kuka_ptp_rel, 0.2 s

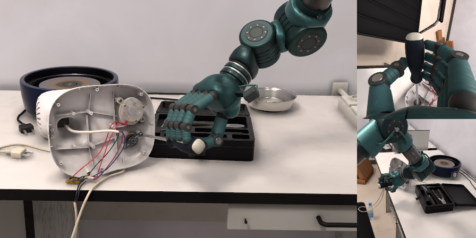R joints -17 48 101 -61 36 -60, 414 378 127, -49 59 -64, -18 66 73, 24, tips 0 -23 145, 35 19 146, 12 19 146, -12 18 146, -35 16 146. Camera -571 403 510, 94 -1 -33, 0 -100 2

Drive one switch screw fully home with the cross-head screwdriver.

PTP_REL {A1 -3.28, A2 -2.92, A3 -0.49, A4 7.02, A5 3.51, A6 0.21}
GRIP(9.2)
